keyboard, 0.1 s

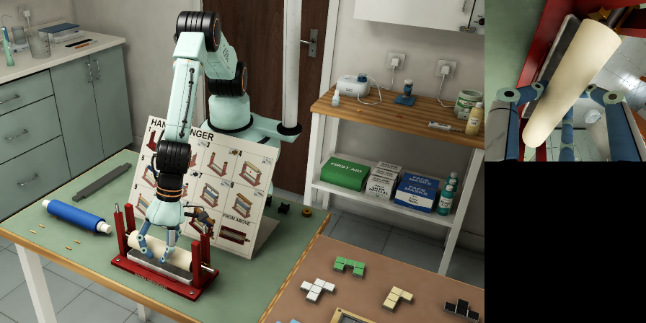R -190 757 856, -15 95 -27, -46 -31 -83, 39, tips 0 -35 147, 18 15 144, -18 15 144. Base. Camera 816, 1 50 87, 100 -1 0

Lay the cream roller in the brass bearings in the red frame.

> x15 thumb 0 -6 1 index 5 4 3 middle -5 4 3
